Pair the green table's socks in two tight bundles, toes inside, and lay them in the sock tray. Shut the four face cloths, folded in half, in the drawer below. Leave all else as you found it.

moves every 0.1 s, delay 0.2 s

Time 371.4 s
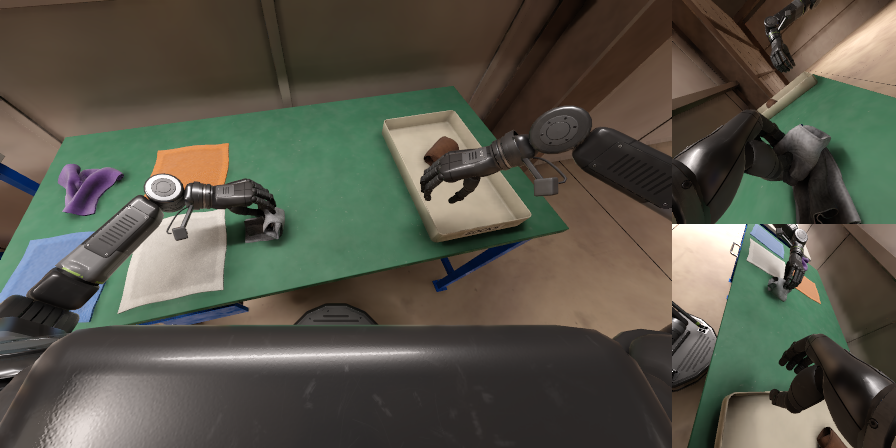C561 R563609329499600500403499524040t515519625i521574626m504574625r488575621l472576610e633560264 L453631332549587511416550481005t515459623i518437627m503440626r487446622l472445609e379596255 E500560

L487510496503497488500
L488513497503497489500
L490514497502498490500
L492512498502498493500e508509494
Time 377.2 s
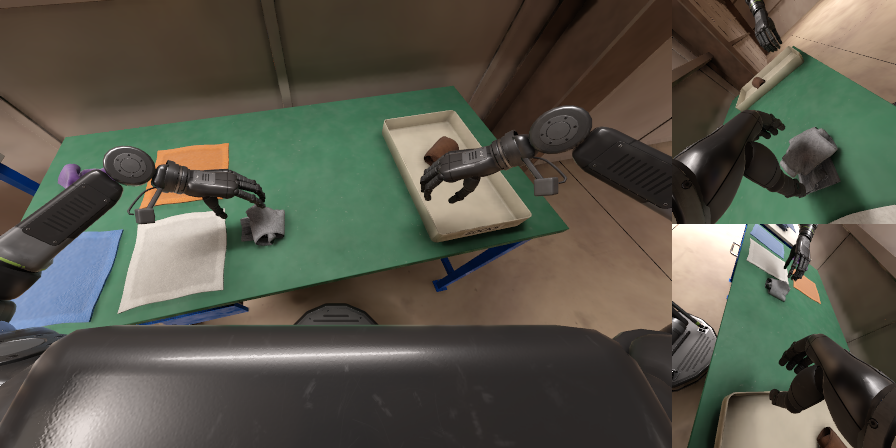C561 R563609328499600500403499524040t515519625i521574626m504574625r488575621l472576610e633560264 L440621329518598505405518476090t515506624i521401625m504401625r487401622l472400605e370580257 E500560

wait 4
L500499499
hold
hold
hold
L503500500t500504499i499497500m500495500r500495500l500497498
L506501500500501501500t500506499i499496500m500493501r500493500l500495497
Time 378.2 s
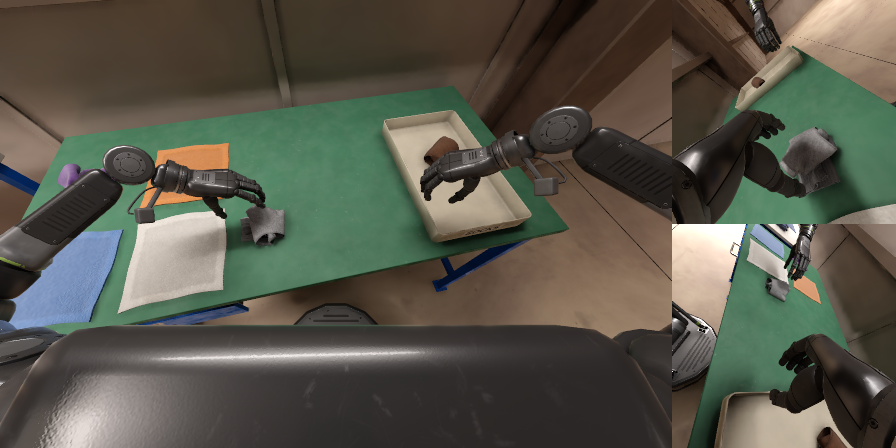C561 R563609329499600500403499524040t515519625i521574626m504574625r488575621l472576610e633560264 L440621328517598504404518477090t515506624i521401625m504401625r487401622l472400605e371580257 E500560

L509502501i500495499m500494500
L511503501499501501500
L511504501499501501500t500501500
L511505500
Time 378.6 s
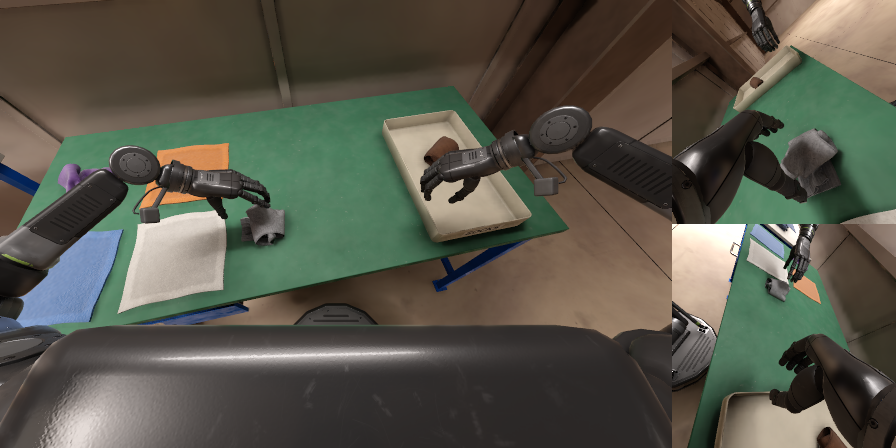C561 R563609329499600500403499524040t515519625i521574626m504574625r488575621l472576610e633560264 L443622329517599504404517478096t515511623i521397625m504394625r487394622l473398604e371581258 E500560

L509506500500501501500
L509506500500501501500
L507507501500501501500
L506508501500501501500
